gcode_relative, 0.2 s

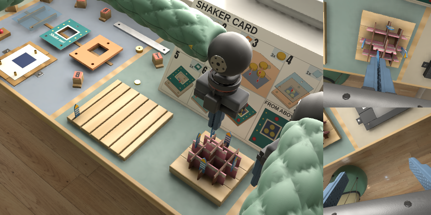R 634 -577 283, 0 0 -100, 0 -100 0, 110. L 742 -312 171, 0 0 -100, 22 -97 0, 3. Camera 223 -719 903, 45 52 -73, 79 -61 5

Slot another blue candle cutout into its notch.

T1 G91 G1 X0.0 Y0.1 Z0.0
T2 G91 G1 X0.1 Y0.0 Z-8.7 A0.0 B0.0 C0.0 S0.0
